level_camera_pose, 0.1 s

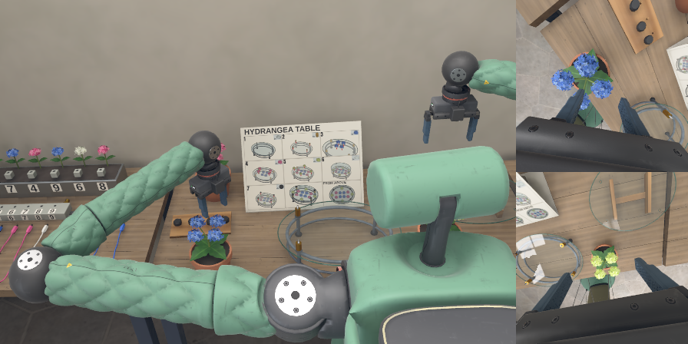R 478 786 1183, 0 100 0, 100 0 -1, 110. L -192 921 1095, 0 100 0, 72 0 69, 60. Camera 1168, -4 59 81, 100 7 0
R620697546500600500600500499110 L452730524500600500572500569060

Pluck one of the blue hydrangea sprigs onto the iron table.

R619697546500600500600500499110 L452736524
